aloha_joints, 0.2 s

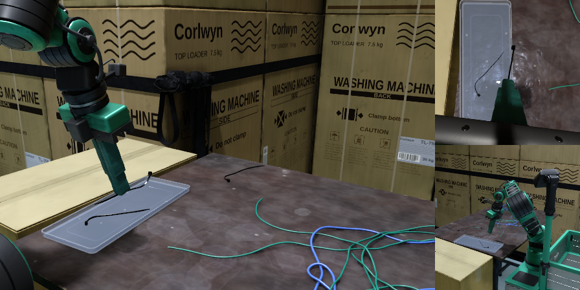R joints 81 -52 40 142 -67 42 -163, 580 25 87, 30 -3 -95, -6 -100 1, 0. Camera 101 -509 383, 79 53 -29, 56 -83 1
[1.418, -0.907, 0.692, 2.472, -1.171, 0.736, -2.852, 0.00]

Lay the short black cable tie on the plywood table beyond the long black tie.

[1.436, -0.898, 0.714, 2.454, -1.162, 0.725, -2.846, 0.01]
